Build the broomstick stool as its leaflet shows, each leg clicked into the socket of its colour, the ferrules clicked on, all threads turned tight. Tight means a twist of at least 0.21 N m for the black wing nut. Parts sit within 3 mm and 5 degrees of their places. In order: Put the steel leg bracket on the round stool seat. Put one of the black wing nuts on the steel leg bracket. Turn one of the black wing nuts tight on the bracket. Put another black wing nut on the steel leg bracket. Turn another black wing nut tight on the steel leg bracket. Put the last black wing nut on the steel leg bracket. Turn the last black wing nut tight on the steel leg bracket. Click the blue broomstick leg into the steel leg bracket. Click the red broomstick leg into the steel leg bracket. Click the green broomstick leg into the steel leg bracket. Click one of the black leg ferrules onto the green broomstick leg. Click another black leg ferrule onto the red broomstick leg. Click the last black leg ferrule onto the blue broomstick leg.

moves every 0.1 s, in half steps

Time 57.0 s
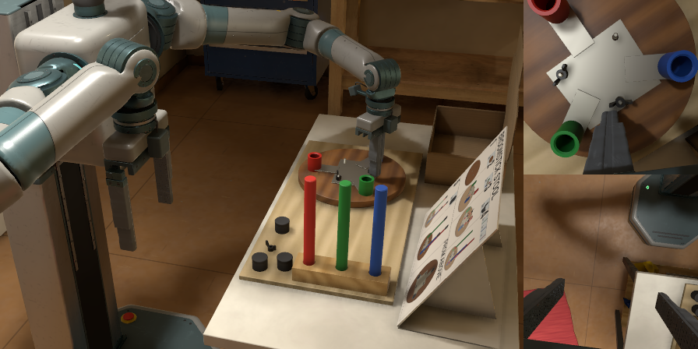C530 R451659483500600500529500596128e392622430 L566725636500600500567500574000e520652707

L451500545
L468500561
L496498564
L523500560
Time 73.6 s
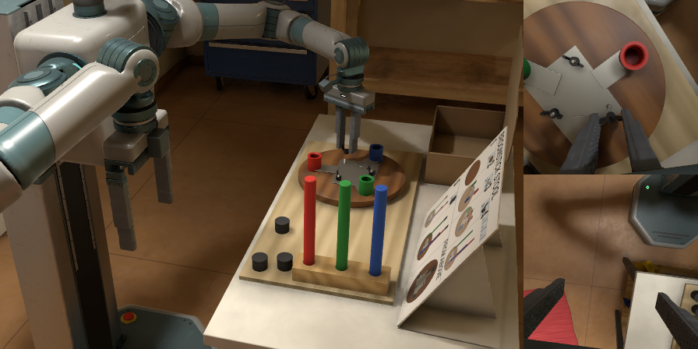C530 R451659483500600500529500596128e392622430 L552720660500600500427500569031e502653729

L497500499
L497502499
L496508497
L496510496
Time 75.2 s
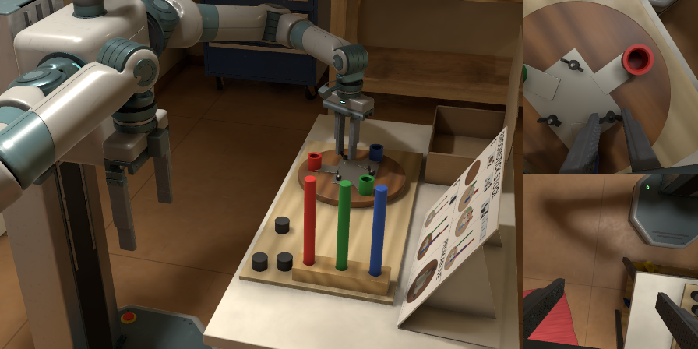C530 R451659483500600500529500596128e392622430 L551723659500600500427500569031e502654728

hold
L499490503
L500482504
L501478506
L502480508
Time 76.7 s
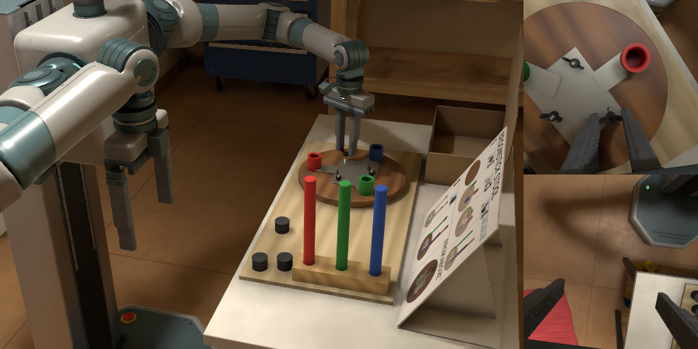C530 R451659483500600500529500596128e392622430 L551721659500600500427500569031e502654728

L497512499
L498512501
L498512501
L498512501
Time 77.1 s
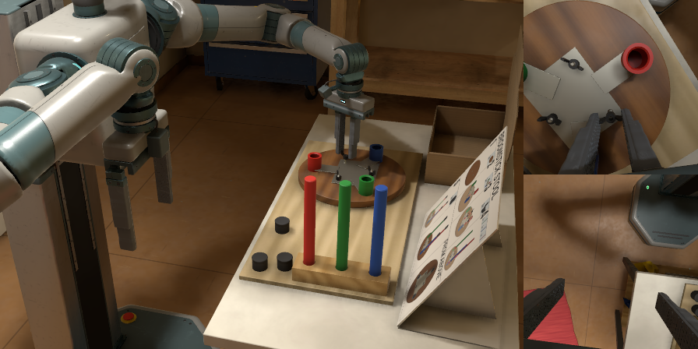C530 R451659483500600500529500596128e392622430 L551723659500600500427500569031e502654728

L498516501
L498498501
hold
L501494502
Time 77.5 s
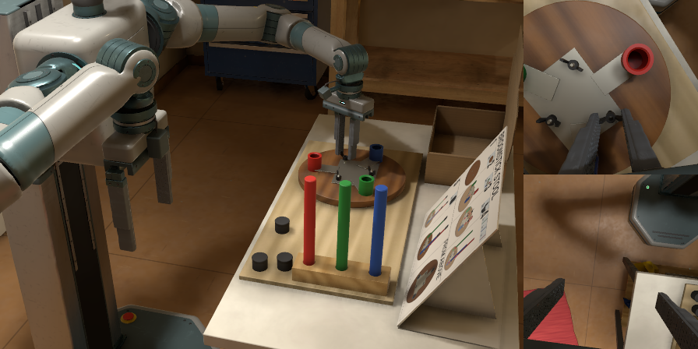C530 R451659483500600500529500596128e392622430 L551724659500600500427499569031e502655728

hold
hold
hold
L501490502
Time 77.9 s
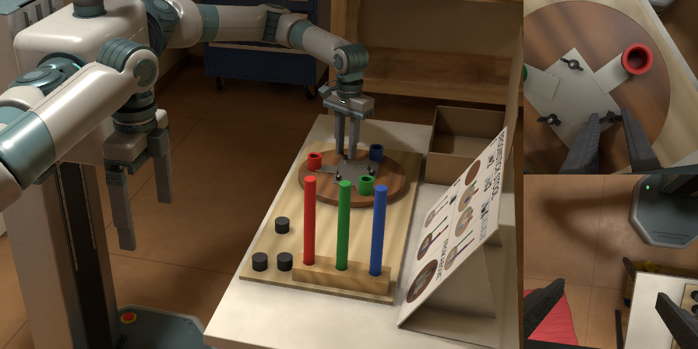C530 R451659483500600500529500596128e392622430 L551723659500600500427500569031e502655728

L499484503
L500478504
L501478506
L500484504
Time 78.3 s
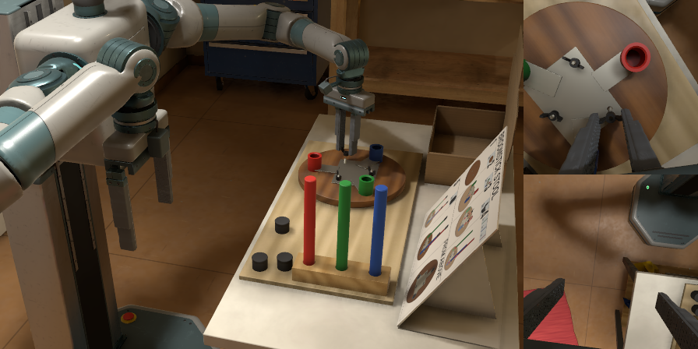C530 R451659483500600500529500596128e392622430 L551720659500600500427500569031e502653729

hold
hold
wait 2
L497502499
L497508499
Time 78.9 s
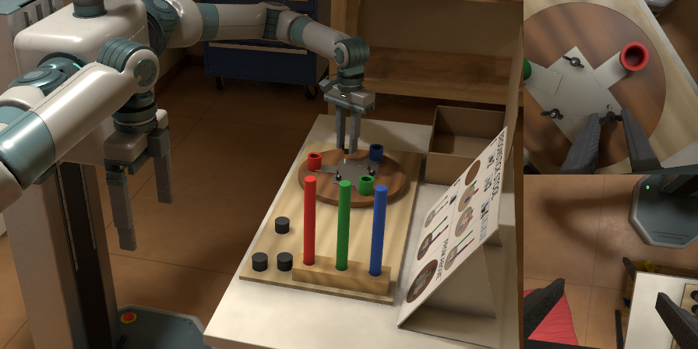C530 R451659483500600500529500596128e392622430 L551720660500600500427500569031e502653729

L496512497
L496512497
L496512497
L497512499
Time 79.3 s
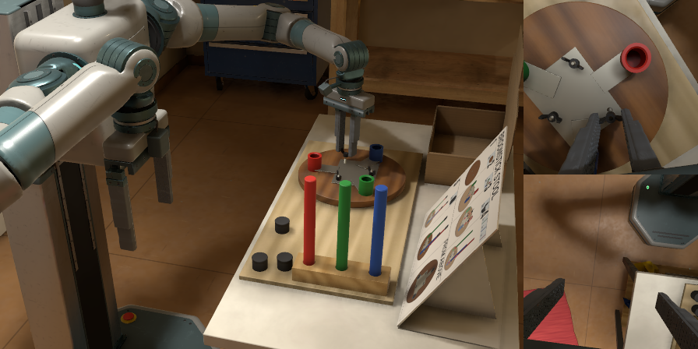C530 R451659483500600500529500596128e392622430 L551722659500600500427500569031e502654728

L497512499
L498510501
L498510501
L498514501
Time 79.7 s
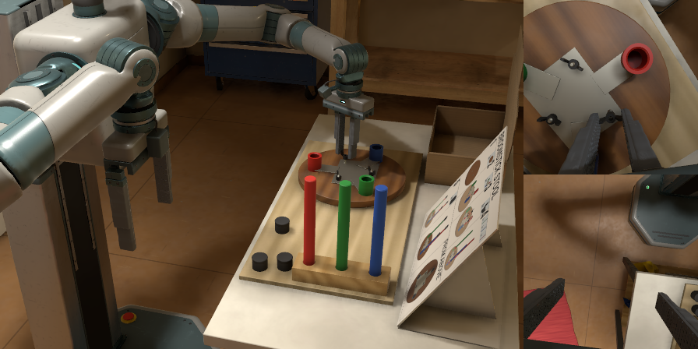C530 R451659483500600500529500596128e392622430 L551723659500600500427500569031e502655728

L498500501
hold
hold
hold
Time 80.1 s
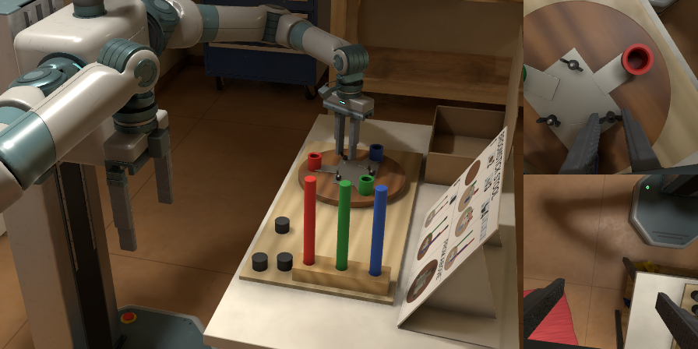C530 R451659483500600500529500596128e392622430 L551724659499600500427500569031e502655728

hold
hold
L500488504
L500480504
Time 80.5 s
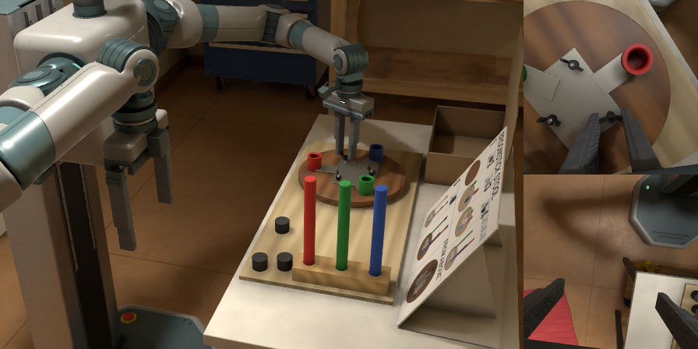C530 R451659483500600500529500596128e392622430 L551723659500600500427500569031e502655728

L501474506
L500476504
L502484504
hold
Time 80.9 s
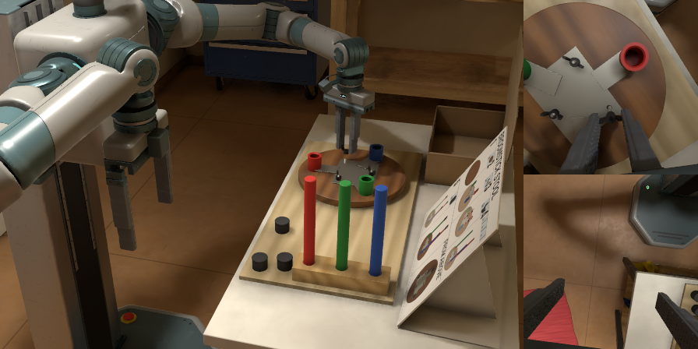C530 R451659483500600500529500596128e392622430 L551719660500600500427500569031e502653729

L498496501
hold
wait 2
L498500501
L498504501
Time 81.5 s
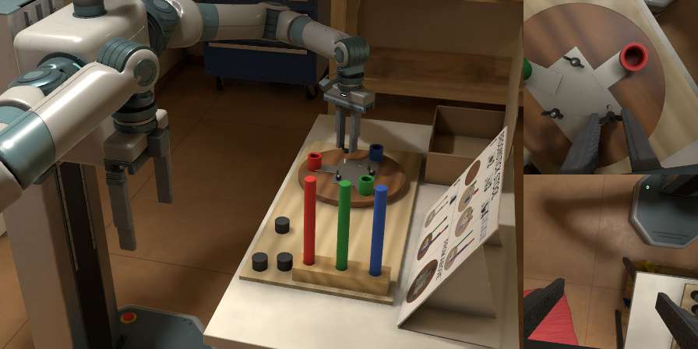C530 R451659483500600500529500596128e392622430 L551719660500600500427500569031e502653729

L497508499
L496512497
L496512497
L498512496
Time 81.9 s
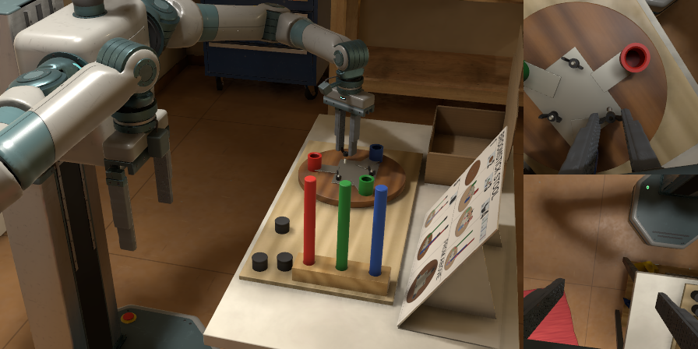C530 R451659483500600500529500596128e392622430 L551721659500600500427500569031e502654729

L498512496
L499512498
L498510501
L498510501
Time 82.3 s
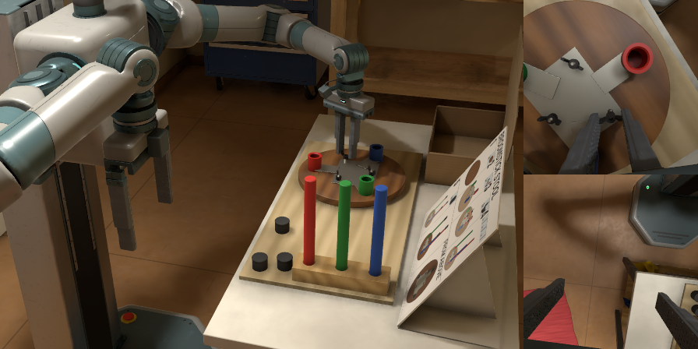C530 R451659483500600500529500596128e392622430 L551723659500600500427500569031e502655728

L498514501
L498500501
hold
hold
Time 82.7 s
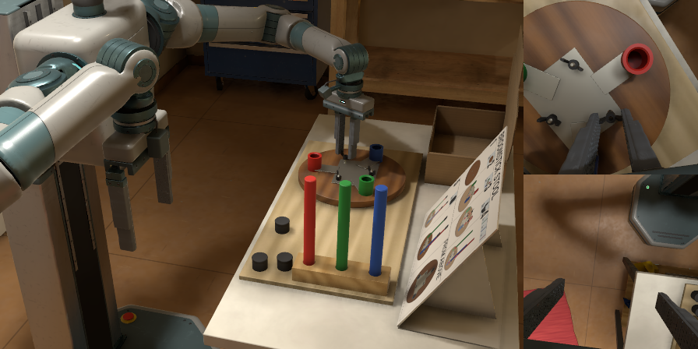C530 R451659483500600500529500596128e392622430 L551723659499600500427500569031e502655728

hold
hold
hold
L499496503
L499490503
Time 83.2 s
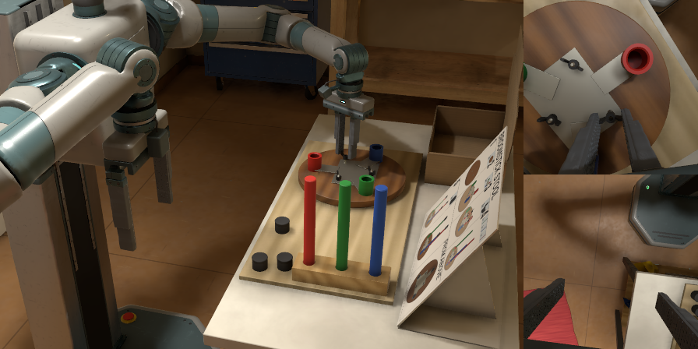C530 R451659483500600500529500596128e392622430 L551723659500600500427500569031e502655728

L500480504
L500476504
L500474504
hold
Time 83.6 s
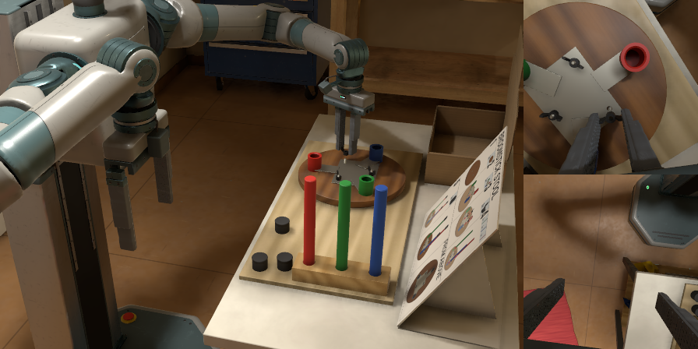C530 R451659483500600500529500596128e392622430 L551720659500600500427500569031e502654729

L499490503
hold
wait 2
L497500499
L498504496
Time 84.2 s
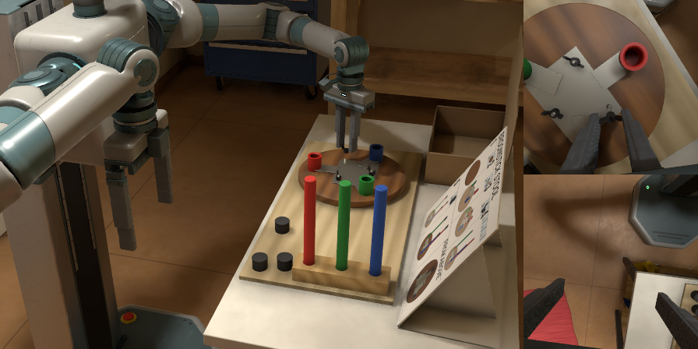C530 R451659483500600500529500596128e392622430 L551719660500600500427500569031e502653729

L497510495
L496512496
L496512496
L496510497
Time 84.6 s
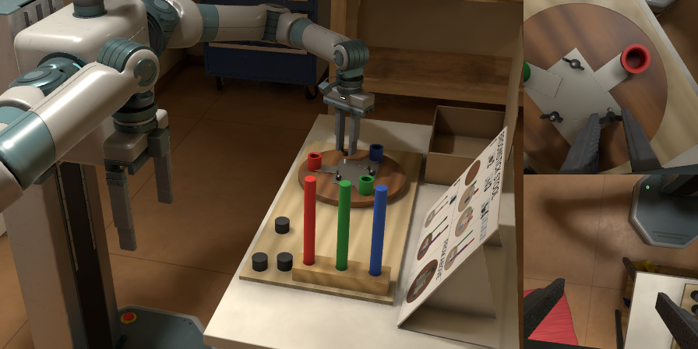C530 R451659483500600500529500596128e392622430 L551721659500600500427500569031e502654728

L497510499
L498510501
L498512501
L498512501
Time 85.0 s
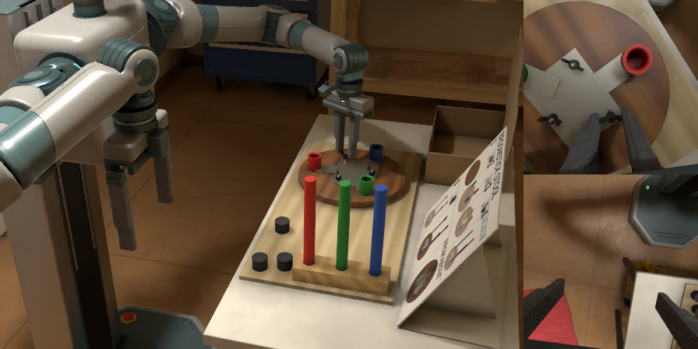C530 R451659483500600500529500596128e392622430 L551723659500600500427500569031e502655728

L497512499
L498512501
L500510500
L500510500
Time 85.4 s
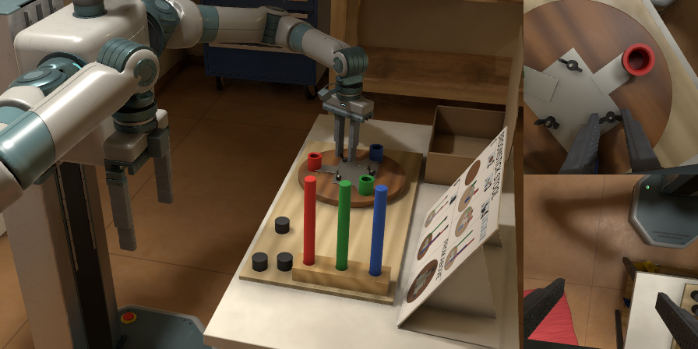C530 R451659483500600500529500596128e392622430 L551726659500600500427500569031e502656728

L500510500
hold
L500500500
hold
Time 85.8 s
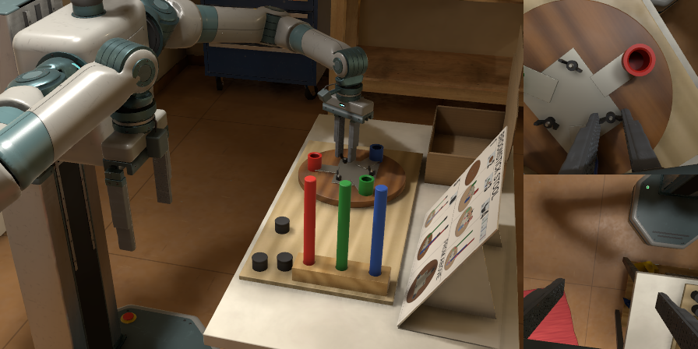C530 R451659483500600500529499596128e392622430 L551726659500600500427500569031e502656728

hold
hold
hold
hold
L500498500499542498500
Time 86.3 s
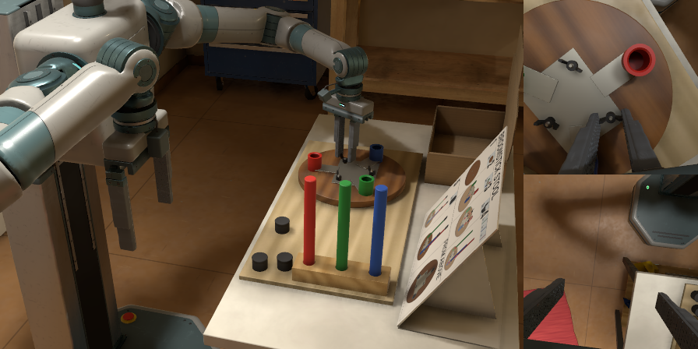C530 R451659483500600500529500596128e392622430 L551726659500600500427500569031e502656728

L500498500499586498500
L500498500499620498500
L500498500499628498500
L500498500500628500500
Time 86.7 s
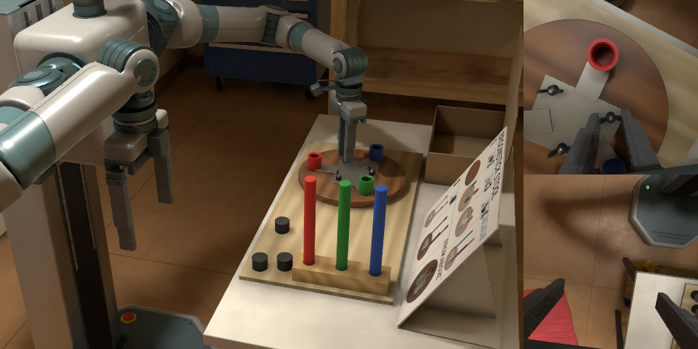C530 R451659483500600500529500596128e392622430 L551726659500600500478500598031e502656728

L500498500500628500500
L500500500499630498500e504486500
L500500500497624499500
L500498500498586501500
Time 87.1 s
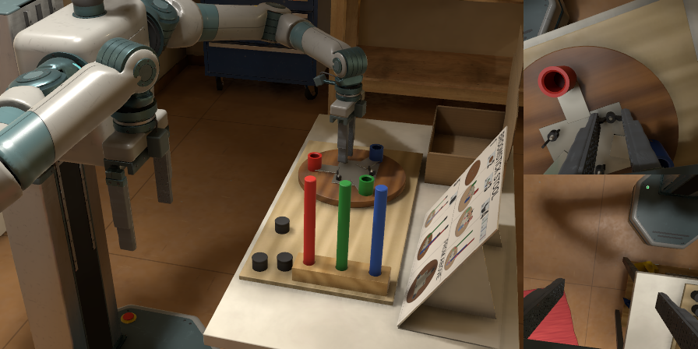C530 R451659483500600500529500596128e392622430 L551726658500600500553500585031e503654728

L500498500498544501510
L500498500498514501508
hold
hold
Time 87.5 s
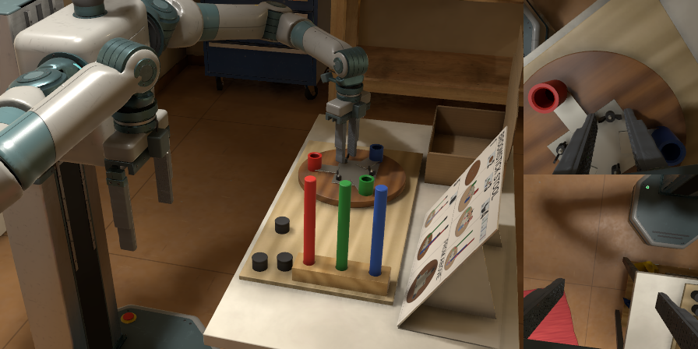C530 R451659483500600500529500596128e392622430 L551726658500600500569500573039e503653728

L497498499
L507498492
L516496483500502500500
L524494477
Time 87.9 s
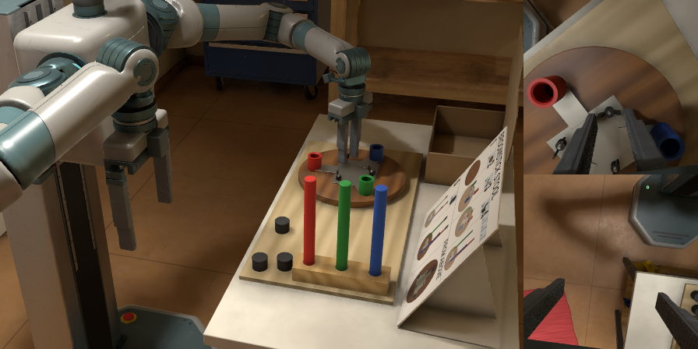C530 R451659483500600500529500596128e392622430 L553725657500600500569501572039e504654727

L523494475
L516494483
L507496492499500498461
hold
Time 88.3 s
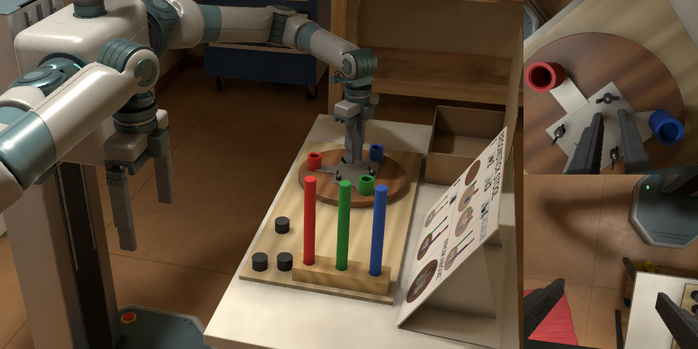C530 R451659483500600500529500596128e392622430 L556725654500600499569500572005e507654724

hold
hold
L495498498
L477498489
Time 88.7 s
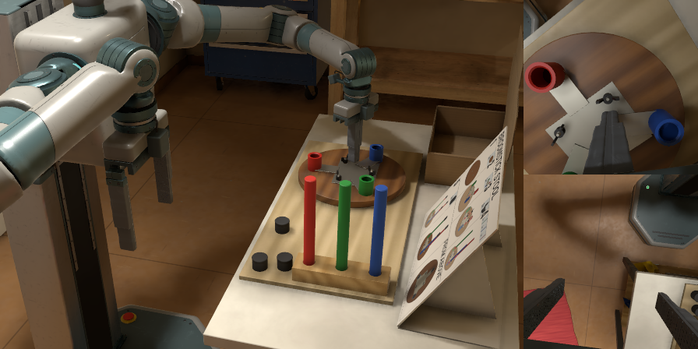C530 R451659483500600500529500596128e392622430 L555725654500600499569500572000e507654724

L458498483
L442500495
L438500520
L451500545
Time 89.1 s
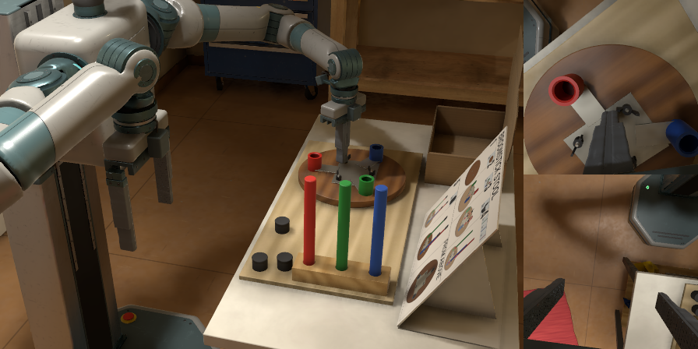C530 R451659483500600500529500596128e392622430 L546725654501600499569500572000e504654727

L469500563
L501498564
L527500558
L550498538
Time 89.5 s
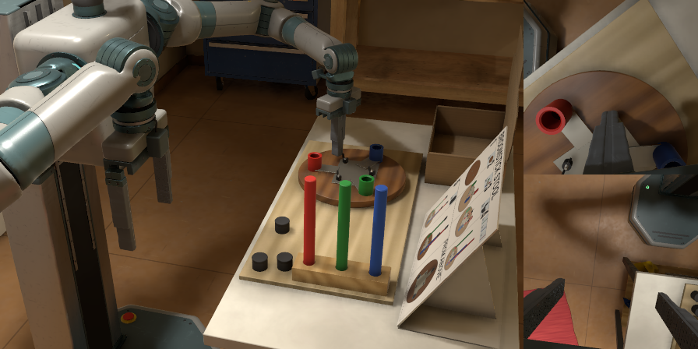C530 R451659483500600500529500596128e392622430 L547725664500600499569501572000e497651733

L563498514
L562498480
L552498456
L528498439e547514450
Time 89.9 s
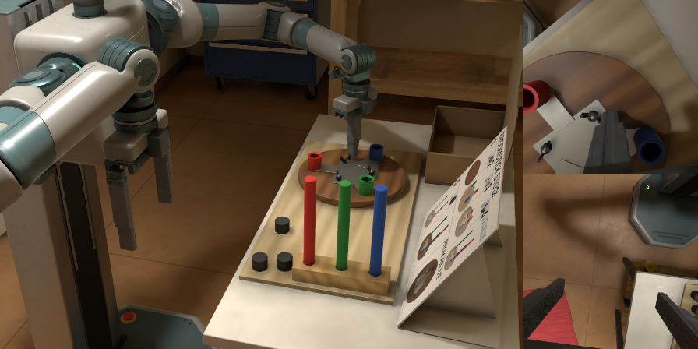C530 R451659483500600500529500596128e392622430 L557725661500600499569501572000e502653729

L501498435e539510456
L471498443
L448498459
L435498490
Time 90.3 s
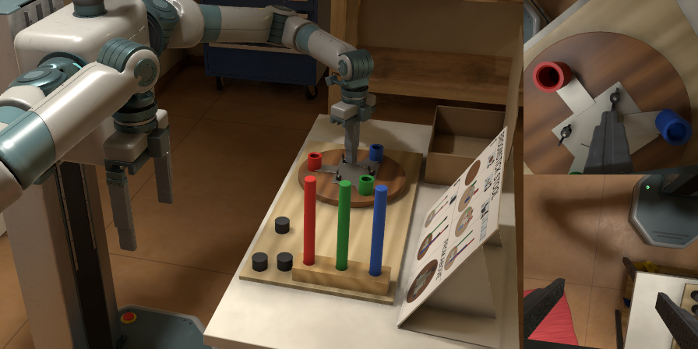C530 R451659483500600500529500596128e392622430 L552725652501600499569500572000e507655724

L433498518
L444498546
L462498559
L496498564
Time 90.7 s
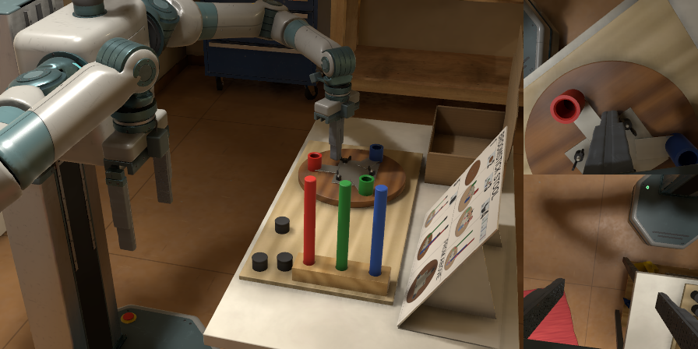C530 R451659483500600500529500596128e392622430 L544725659501600499569500572000e500653731

L523500560
L548500543
L561500519
L564498486
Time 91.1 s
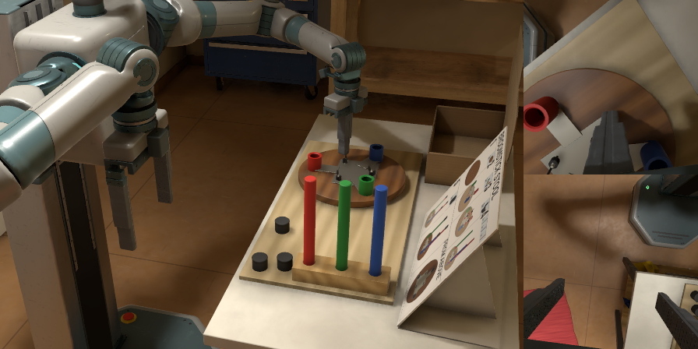C530 R451659483500600500529500596128e392622430 L552725665500600499569501572000e498651733

L555498462
L529498445
L502498441
L489498456
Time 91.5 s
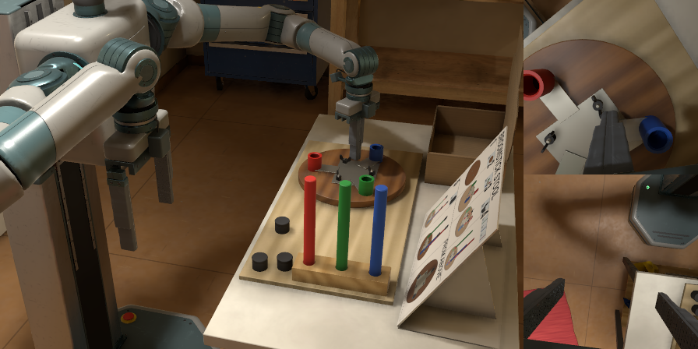C530 R451659483500600500529500596128e392622430 L557725657500600500569500572000e505654726

hold
L494498492500500500500
L497498499
hold
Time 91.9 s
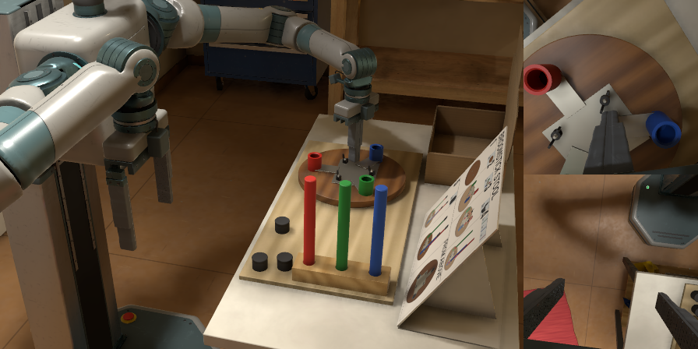C530 R451659483500600500529500596128e392622430 L556725655500600500569500572000e506655724

hold
L481498485
L462498474
L443500484e492496511
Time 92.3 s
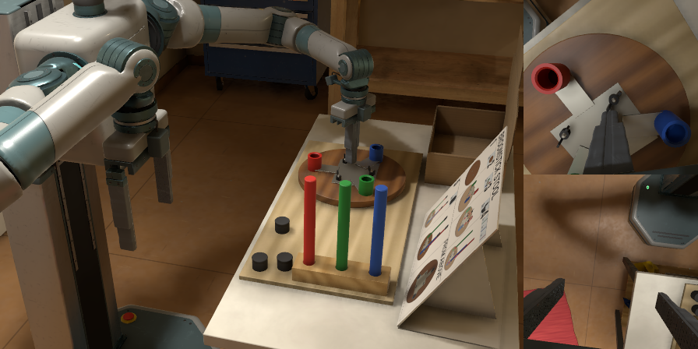C530 R451659483500600500529500596128e392622430 L553725652500600500569500572000e506655724

L436500507
L445498538
L460498558
L490498565
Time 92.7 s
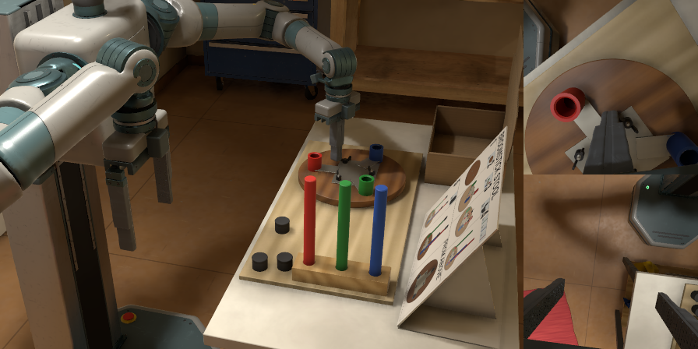C530 R451659483500600500529500596128e392622430 L544725658501600500569500572000e501653730

L518500563
L543500546
L559500524
L564498493
